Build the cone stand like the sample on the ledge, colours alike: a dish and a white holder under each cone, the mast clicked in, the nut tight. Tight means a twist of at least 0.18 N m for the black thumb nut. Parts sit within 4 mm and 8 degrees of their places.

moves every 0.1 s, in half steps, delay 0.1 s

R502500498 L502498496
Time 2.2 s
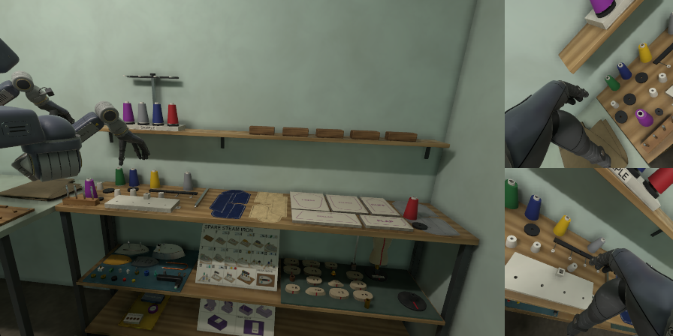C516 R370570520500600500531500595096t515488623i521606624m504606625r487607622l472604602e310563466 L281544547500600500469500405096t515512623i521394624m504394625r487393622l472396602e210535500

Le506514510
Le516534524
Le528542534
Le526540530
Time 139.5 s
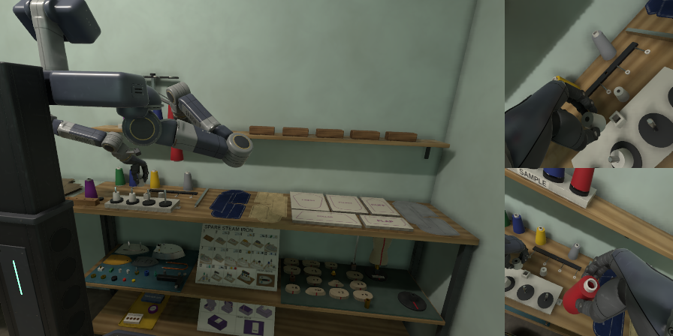C516 R420549520475597503514500599031t516522624i524567625m506569625r489543556l478542551e486545463 L368601544500600502466502406020t515471624i525437625m507436625r490458557l478459551e279533520

L561484433500492500500e584512529
L557496436500492500500e586516523
L534500462e556514510
L510500486e520506502
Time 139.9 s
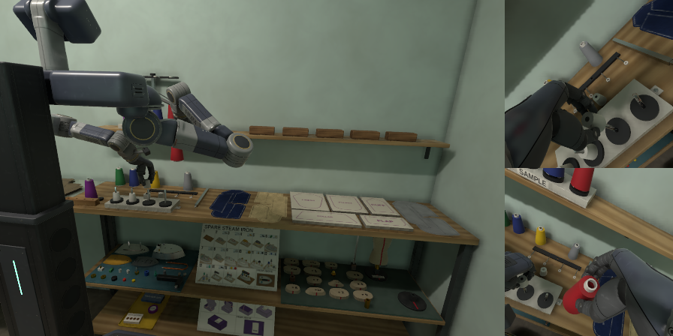C516 R420549520475597503514500599031t516522624i524567625m506569625r489543556l478542551e486545463 L380599531501600502471502404020t515471624i525437625m507436625r490458556l478459551e296537526

L498500498e502500500
Lt505469488r500499499
hold
hold
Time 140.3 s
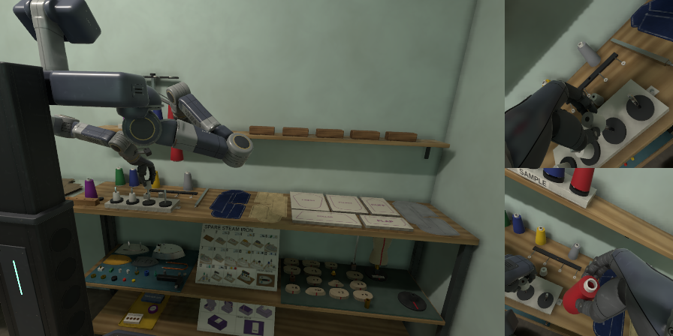C516 R420549520475597503514500599031t516522624i524567625m506569625r489543556l478542551e486545463 L381599530501600501472501404020t515471624i525437625m507436625r490458556l478459551e299537527

L498500498
L496504498
L496508498
L498510498
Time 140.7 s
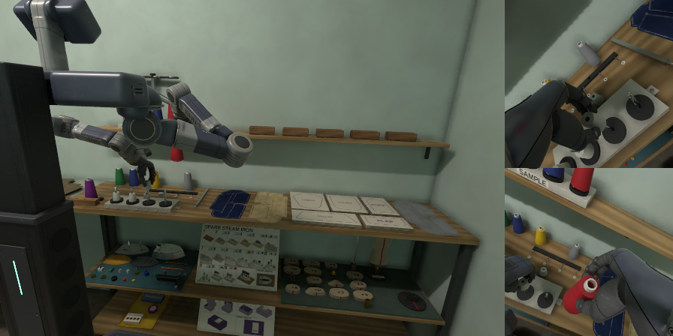C516 R420549520475597503514500599031t516522624i524567625m506569625r489543556l478542551e486545463 L381600530500600501471501404020t516471624i525437625m507436625r490457556l478459551e298537527

L498510498
L498510498
L498508498
hold
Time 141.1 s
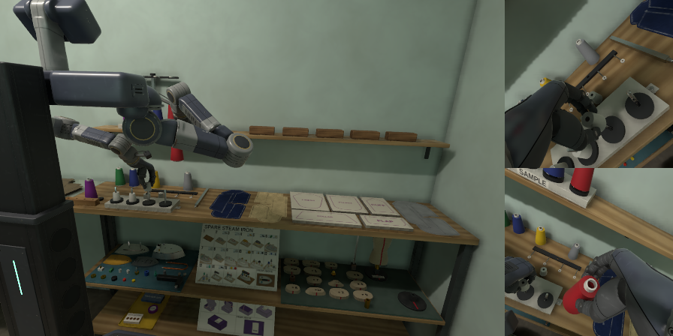C516 R420549520475597503514500599031t516522624i524567625m506569625r489543556l478542551e486545463 L381602530500600501471501404020t516471624i525437625m507436625r490457556l478459551e298539526

hold
L500512496
L500528496
L498546498e506518496
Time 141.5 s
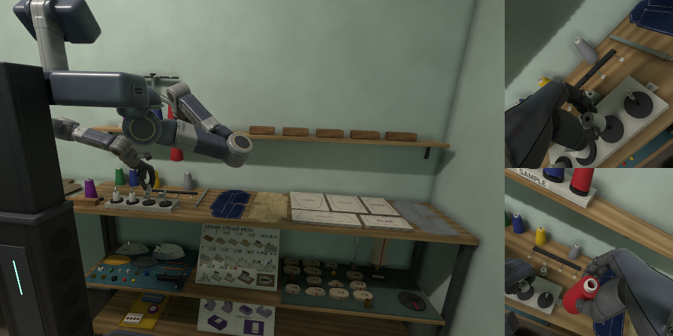C516 R420549520475597503514500599031t516522624i524567625m506569625r489543556l478542551e486545463 L381605530501600501471501404020t516471624i525437625m507436625r490457556l478459551e298540526

L498554500e506524494
L498548498e504522494
L498534498
L498516498i497515494
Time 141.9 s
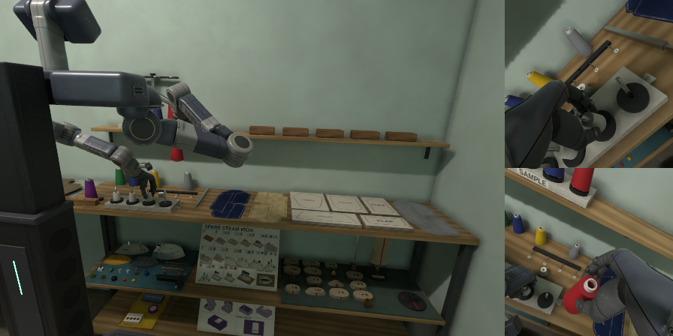C516 R420549520475597503514500599031t516522624i524567625m506569625r489543556l478542551e486545463 L381615530500600501471501404020t516471624i525437625m507436625r490457556l478459551e299545525

hold
hold
R506512480 L498500498t503476492i497511496m499512495
R516526462 Lt501492498i499504499m500504499
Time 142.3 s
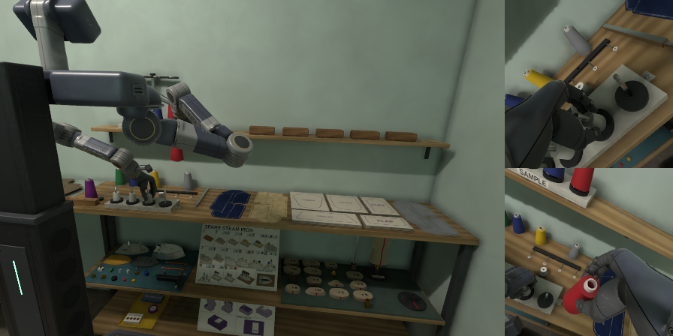C516 R420549520475597503514500599031t516522624i524567625m506569625r489543556l478542551e486545463 L381616530501600501471501404020t516471624i525438625m507436625r490457556l478459551e300546525

R520532454 Lt500501500i500499500m500499500
R518530458 L498494498t500502500i501498500m500498500
R510516476 L496470498500502500500t500503500i500497500m500497500
R502504492 L492448502500508500500t500503500i500496500m500496500
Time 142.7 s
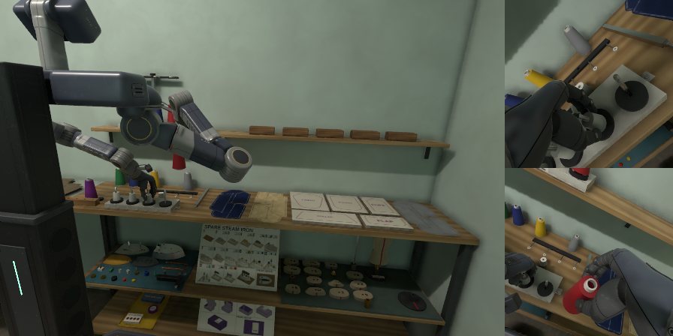C516 R424556511474597504514500599031t516522624i524567625m506569625r489543556l478542551e486554451 L381615529500600501471501404025t515474625i525435625m507434626r490457556l478459551e299546525

L488454516500520500500t500510500i500489500m500489500r500500503l500501502e468454504
L486474528502530500500i499489500r500501504l500502505
L490490536500536500500r500502507l500501504
L498500540500538500500t500502500r500501504
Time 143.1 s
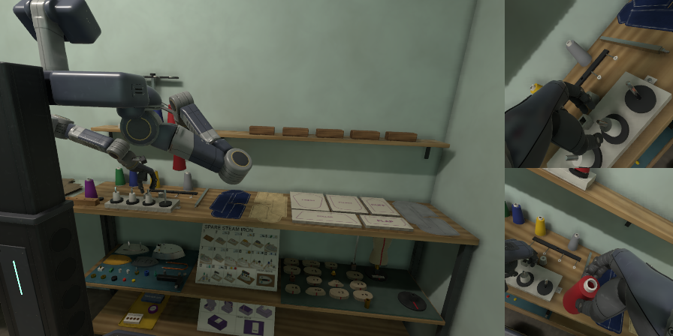C516 R424556511475597503514500599031t516522624i524567625m506569625r489543556l478542551e486555449 L379607534500600502455502411044t515483625i524425625m507424626r490458559l478460554e293538525

Rt503534488i498484495m499484494 L506506542500536500500r500500504l501500502e484470498
L514508542500536500500r500500502e494468502
L518508544500538498500r500500502l500500502e508464506
L518512542500538498500r500500502l500500502
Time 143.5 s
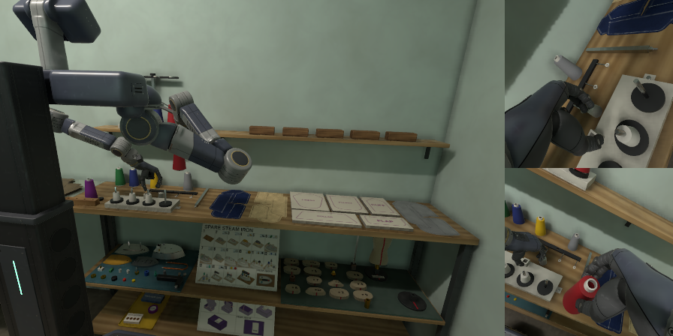C516 R424556511475597503514500599031t516522624i524567625m506569625r489543556l478542551e486555449 L381609543500600501432501427046t515484625i524423625m507423626r490459564l479460557e288531525

L518516540500536498500r500500502
L516516538500536498500
L514522534500534498500r500501501e532482508
L512524530502532498500l501501501e520516506
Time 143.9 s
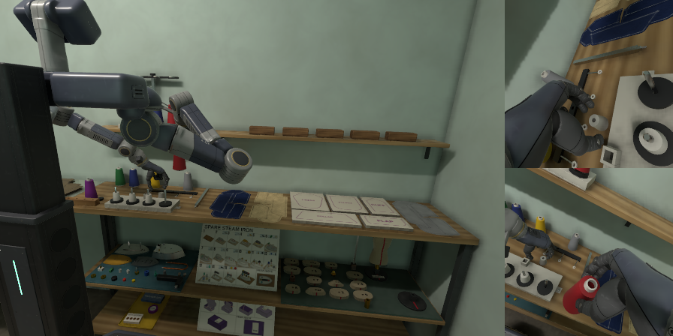C516 R424556511475597503514500599031t515522624i524567625m506569625r489543556l478542551e486555450 L385613553501600500415501448046t515484625i524423625m507423626r490459566l478460559e294523527

L506520518502522498500e508532502
L502510504
L498500498500502500500
hold
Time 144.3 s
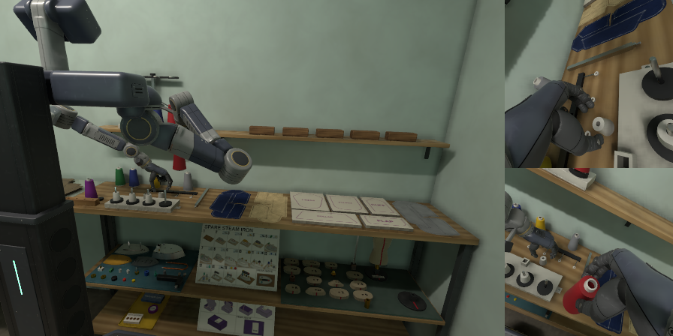C516 R424556511475597503514500599031t515522624i524567625m506569625r489543556l478542551e486555449 L386616556502600501409502459046t515484625i524423625m507423626r490460566l479461560e297526527

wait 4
L498500496
hold
hold
L498502496t500499500m499502500
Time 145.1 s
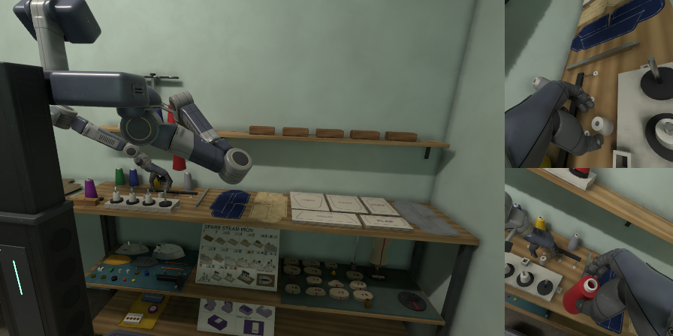C516 R424556511475597503514500599031t515522624i524567625m506569625r489543556l478542551e486555449 L386616556502600500409502459046t515484625i524423625m507423626r490460566l479461560e296526527

L498520496502502500500t500494500i500505500m499506500
L500536496
L500534498t500495500i500505500m500506500
L500522498t500495500i500505500m500506500
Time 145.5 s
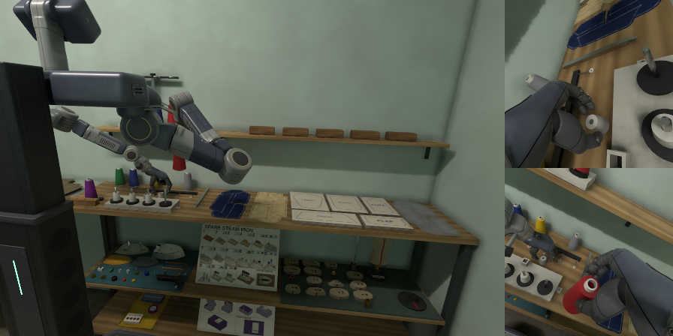C516 R424556511475597503514500599031t515522624i524567625m506569625r489543556l478542551e486555449 L386622556502600501408502460036t515479625i524427625m506428626r490460566l479461560e297529527

L498510498t500495500i500505500m500506500
Lt499495500i500505500m500506500
Lt499495499i500505500m500506499
Lt500495499i500505500m500506499
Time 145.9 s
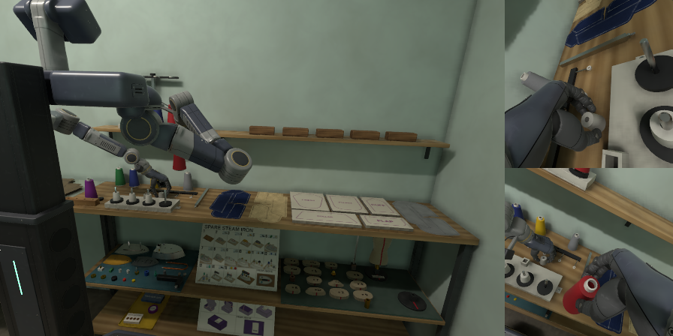C516 R424556511475597503514500599031t515522624i524567625m506569625r489543556l478542551e486555449 L386624556502600501408502460026t515474625i524432625m506434626r490460566l479461560e298532527

Lt500500499i500505500m500501499
Li500502500
Lt501487497i499504499m500506498r500500499l500500499
Lt502475493i499508497m500511496r500500497l500500497
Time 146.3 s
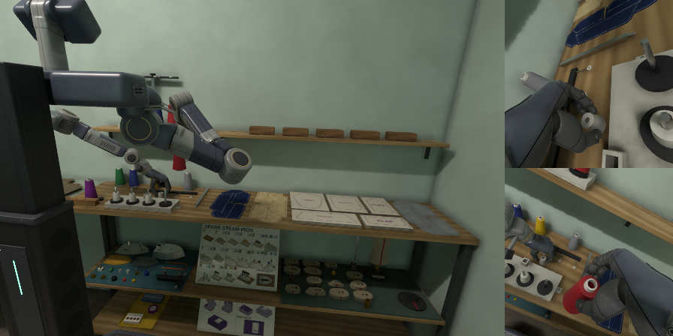C516 R424556511475597503514500599031t515522624i524567625m506569625r489543556l478542551e486555449 L386624556502600501408502460024t515475624i524436626m506436625r490460566l479461560e298532527

Li499509497l501500497
Li498510496m500512495r500500497
Li498511496r500500497l501499497
Lm499512495r500500497
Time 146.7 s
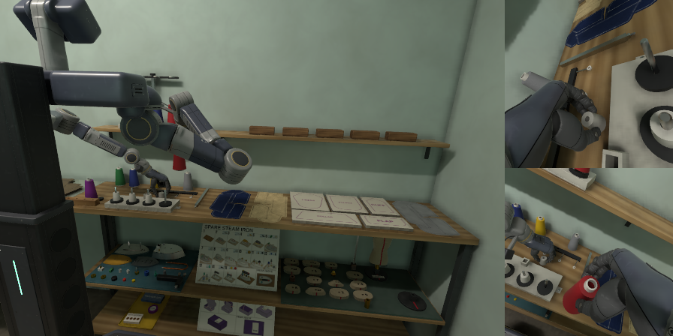C516 R424556511475597503514500599031t515522624i524567625m506569625r489543556l478542551e486555449 L386624556502600501408502460020t516472624i524436625m506437625r490460563l479461557e298532527

Lt502477493r500500497
Lt502476492m499512495r500500497l500500498
Li498511497l500500498
Lr500499497
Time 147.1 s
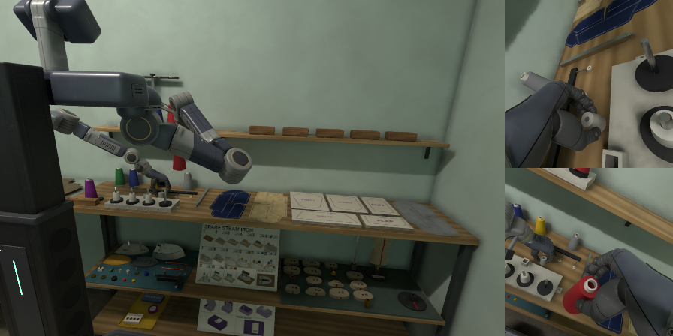C516 R424556511475597503514500599031t515522624i524567625m506569625r489543556l478542551e486555449 L386624556502600501408502460020t516472624i524436625m506437625r491460560l479460554e298532527

Ll500499498
Li498512496m500513495
Lr499499499
L500496498
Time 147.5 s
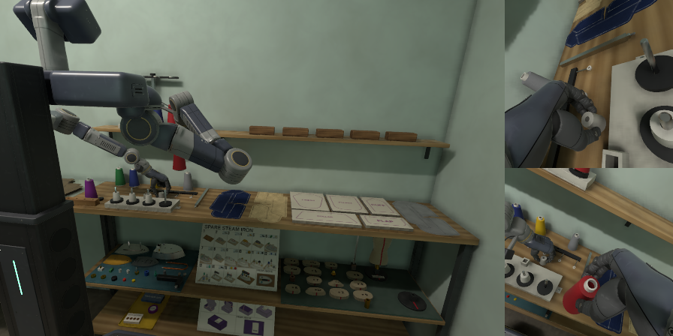C516 R424556511475597503514500599031t515522624i524567625m506569625r489543556l478542551e486555449 L386624556502600501408502460020t516472624i524436625m506437625r491459557l479459551e298532527

L502476494500494500500r499499499l500499500e508470504
L504454486500486500500e512446506
L512444468498480500500t501475491m499513494r500498499e498462504
Re500500504 L520440454498474500500t502474491e490496498
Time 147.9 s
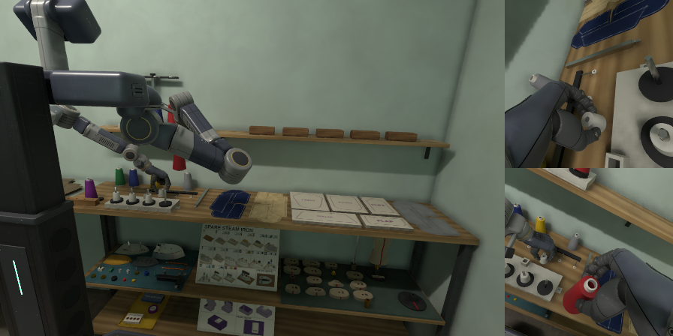C516 R424556511475597503514500599031t515522624i524567625m506569625r489543556l478542551e486555449 L387619555502600501410502456020t516472624i524436625m507437626r490458556l478459551e299525528

L526440450500470500500t502472489i498513495m499514493
L528444446500468500500t502470488i498515495m499516493
L531450440500468500500
L533454438500470500500
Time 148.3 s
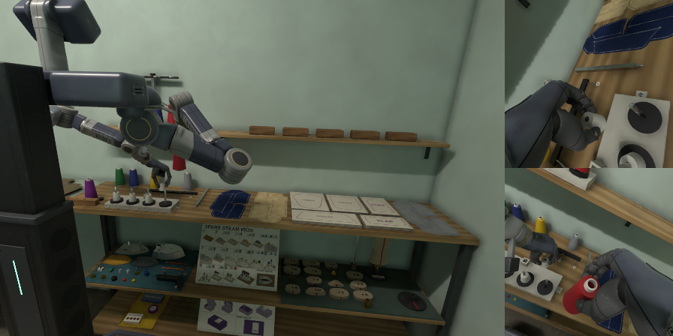C516 R424556511475597503514500599031t515522624i524567625m506569625r489543556l478542551e486555450 L393605543501600501424502435019t516471624i524437625m505437626r490457556l478458551e298526528

L535468434500470500500m501516492e558502508
L533482434500470500500
L520490456500480500500
L506498482
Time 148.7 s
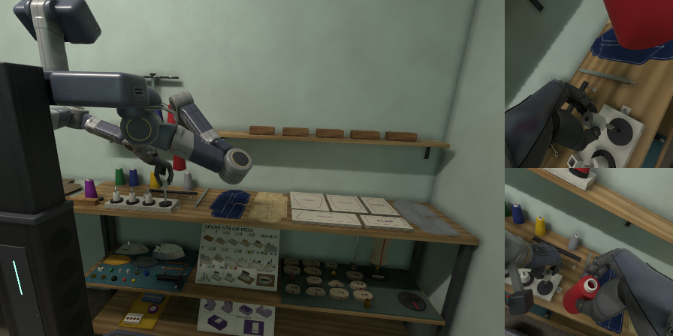C516 R424556511475597503514500599031t515522624i524567625m506569625r489543556l478542551e486555450 L401599530501600502439502421019t516471624i525437625m506437626r490457556l478458551e309527529

L498500496t501474490i497513496m499516493
L496500500t500480494i497510497m499513495
hold
hold
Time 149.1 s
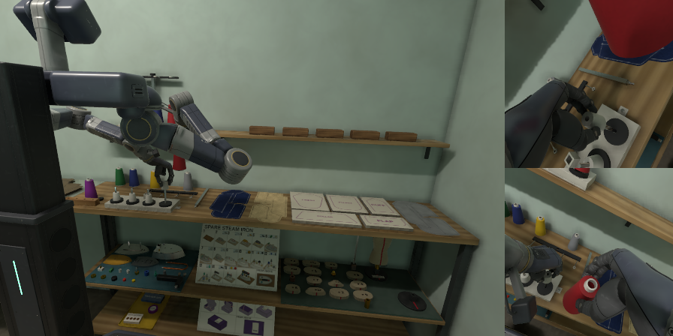C516 R424556511475597503514500599031t515522624i524567625m506569625r489543556l478542551e486555450 L401599529501600502440502420019t516471624i525437625m506437626r490457556l478458551e311528529

L498500498502500500500t501479493m500512494
L496504496508500498500
L496508494508500496500
L496510496504500498500
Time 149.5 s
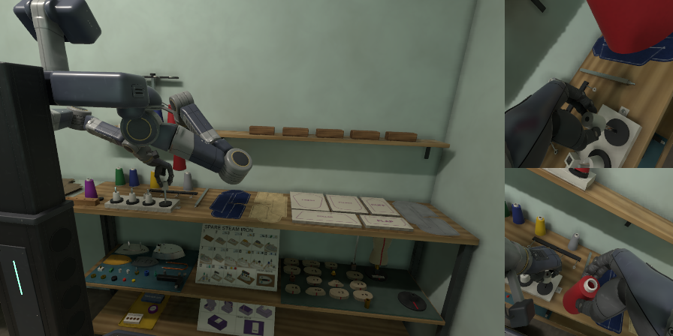C516 R424556511475597503514500599031t515522624i524567625m506569625r489543556l478542551e486555450 L401600529502600505440505420020t516472624i524437625m506437626r490457556l478458551e312528529

L496510498
L498510498
L498508498
hold
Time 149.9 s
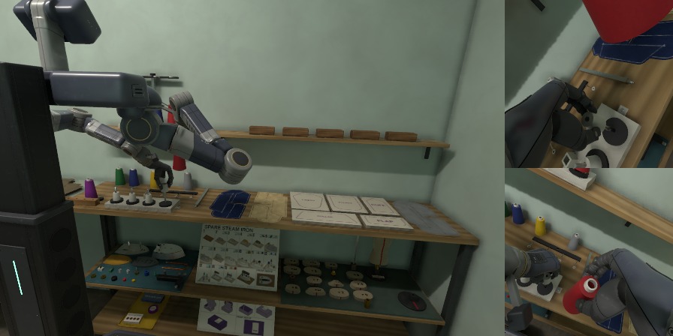C516 R424556511475597503514500599031t515522624i524567625m506569625r489543556l478542551e486555450 L401602529502600506441506420020t516471624i524437625m506437626r490457556l478458551e312530529

Rt503534488i497483495m500485495
hold
hold
hold
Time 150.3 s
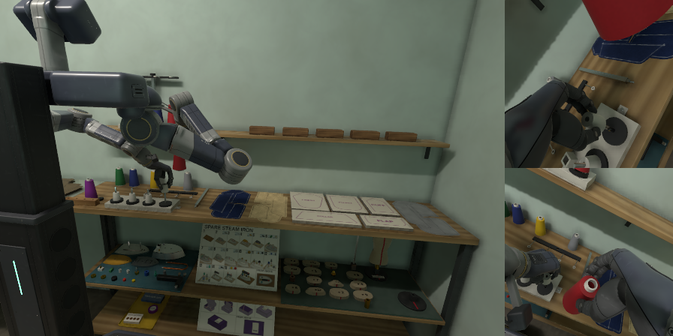C516 R424556511475597503514500599031t515522624i523568625m506569625r489543556l478542551e486555450 L401602529502600506441506420020t516471624i524437625m506437626r490457556l478458551e312531529

hold
L498498500
hold
L498498500
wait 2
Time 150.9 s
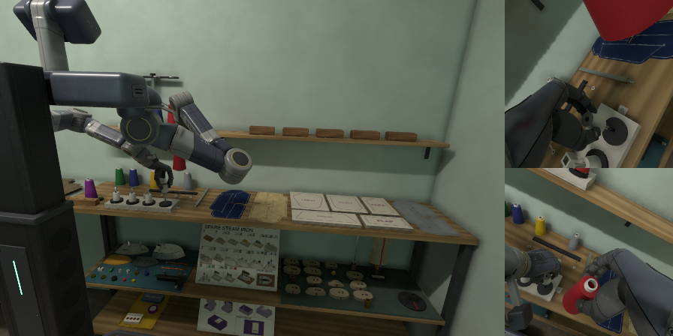C516 R424556511475597503514500599031t515522624i523568625m506569625r489543556l478542551e486555450 L401602529502600506441506420020t516472624i524437625m506437626r490457556l478458551e312531529

L498512494
L498526488502500498500e508516498
L498544490e506522498
L498554494e506532496
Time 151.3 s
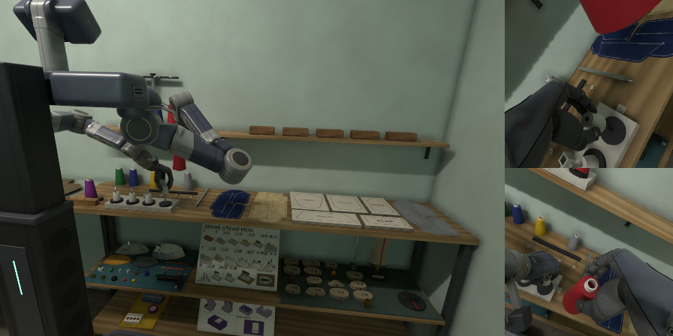C516 R424556511475597503514500599031t515522624i523568625m506569625r489543556l478542551e486555450 L401605528503600506441507420020t516472624i524437625m506437626r490457556l478458551e312532529

L496550496e502530496
L496534498
L498516500
hold
